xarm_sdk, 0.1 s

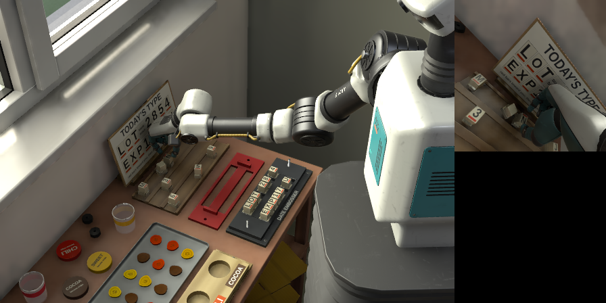R 482 -541 57, -6 -12 -99, 91 -41 0, 15, tips 15 26 124, 15 68 125, 7 43 74, -10 40 66, -21 39 59. Base. Camera 333 821 1275, -1 -74 -67, -100 2 -1
arm.set_servo_cartesian([481.6, -541.3, 57.4, -180.0, 7.8, 65.9])
arm.set_gripper_position(131)
arm.move_thumb(14.8, 25.6, 123.8)
arm.move_index(15.5, 67.5, 125.3)
arm.move_middle(6.5, 43.1, 73.9)
arm.move_ring(-9.6, 40.5, 65.5)
arm.move_little(-21.2, 39.3, 59.3)
base.move(0.0, 0.0, 0.0)

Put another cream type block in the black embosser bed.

arm.set_servo_cartesian([480.8, -541.2, 49.5, -179.9, 7.8, 66.1])
arm.set_gripper_position(132)
arm.move_thumb(14.9, 25.3, 123.8)
arm.move_index(15.4, 66.9, 125.2)
arm.move_middle(6.4, 43.6, 73.3)
arm.move_ring(-9.6, 40.5, 65.1)
arm.move_little(-21.0, 39.1, 59.5)
